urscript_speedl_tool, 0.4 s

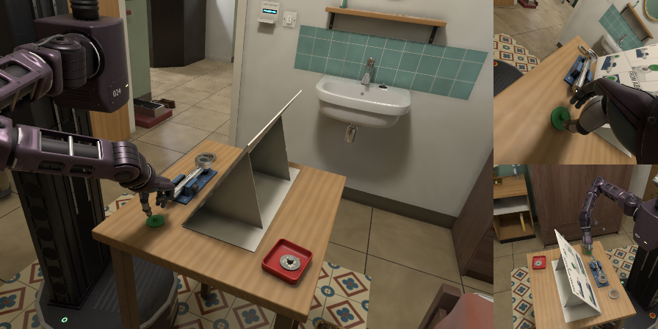R -175 511 650, 0 100 0, 44 0 90, 28, tips 12 19 105, 20 59 105, 5 60 106, -9 34 55, -18 33 50. Base. Camera 1356, 4 50 87, 100 -9 0

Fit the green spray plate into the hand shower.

speedl(in_tool([0.001, -0.003, 0.024, 0.00, 0.00, 0.00]), a=5)
rq_move(175)
set_thumb([0.001, 0.009, -0.001])
set_index([0.000, -0.003, 0.000])
set_middle([0.000, -0.005, -0.001])
set_ring([0.000, 0.000, 0.000])
set_little([0.000, 0.000, 0.000])
set_base([0.000, 0.000, 0.000])
